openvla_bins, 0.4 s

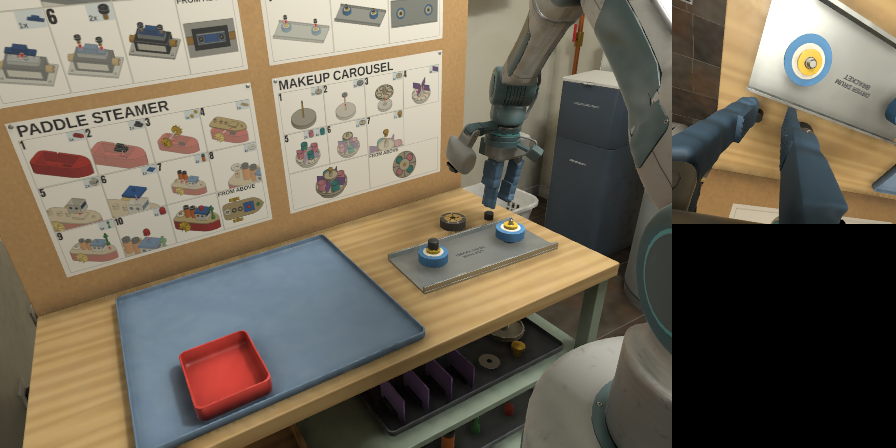R 340 -51 1043, -1 87 49, -87 23 -43, 33. Camera 528, -8 -89 -46

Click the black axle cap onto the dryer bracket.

127 134 160 122 134 114 92
